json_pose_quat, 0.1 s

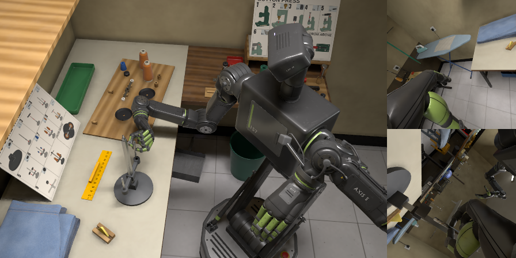R 428 -332 183, 91 41 -3, -41 91 0, 0, tips 18 36 106, 19 53 108, 6 45 63, -10 43 56, -22 42 51. L 342 257 447, 0 -1 -100, -100 0 0, 96, tips 15 12 123, 21 -106 124, 4 -106 125, -13 -107 122, -28 -104 102. Base. Camera 793 489 1311, -41 -52 -75, -80 60 2
{"right": {"position": [0.428, -0.332, 0.183], "rotation": [0.682, -0.150, 0.702, 0.143], "gripper": 0.000, "thumb": [0.018, 0.036, 0.106], "index": [0.019, 0.053, 0.108], "middle": [0.006, 0.045, 0.063], "ring": [-0.010, 0.043, 0.056], "little": [-0.022, 0.042, 0.051]}, "left": {"position": [0.342, 0.257, 0.447], "rotation": [0.004, 0.707, -0.707, 0.001], "gripper": 0.096, "thumb": [0.015, 0.012, 0.123], "index": [0.021, -0.106, 0.124], "middle": [0.004, -0.106, 0.125], "ring": [-0.013, -0.107, 0.122], "little": [-0.028, -0.104, 0.102]}, "base": [0.000, 0.000, 0.000]}

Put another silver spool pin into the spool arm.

{"right": {"position": [0.428, -0.331, 0.180], "rotation": [0.676, -0.153, 0.707, 0.140], "thumb": [0.018, 0.039, 0.104], "index": [0.020, 0.050, 0.106], "ring": [-0.010, 0.043, 0.055]}}
